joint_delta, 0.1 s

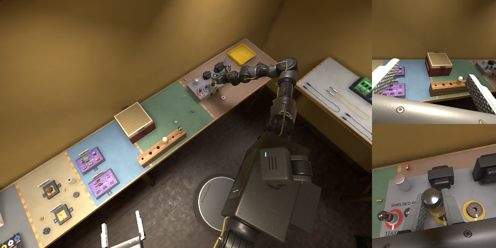R joints 84 86 -117 100 -10 -28 -72, 520 -655 157, 72 -27 -64, -36 -93 0, 27. L joints -5 79 43 128 -49 15 -82, 468 377 511, 73 -64 -25, -67 -75 -3, 110. Torso joints 905. Base. Camera 280 246 1279, 20 -37 -91, -88 -47 1

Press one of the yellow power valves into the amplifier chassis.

R468485484475549507499474 L500499500500499500499500
